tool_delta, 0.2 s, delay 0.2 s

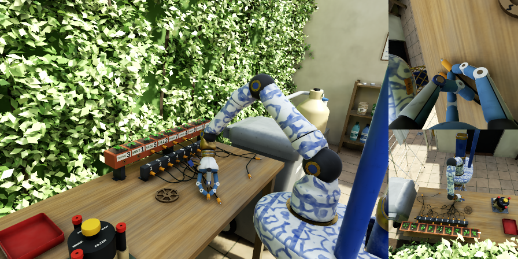R 83 573 871, 1 79 -61, -1 61 79, 14, tips 0 29 102, 8 1 143, -8 0 143. Base. Camera 602, 1 32 95, 100 -4 0

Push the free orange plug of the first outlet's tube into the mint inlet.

R540476442542532527498t500500500i484498492m515499492 B500500500
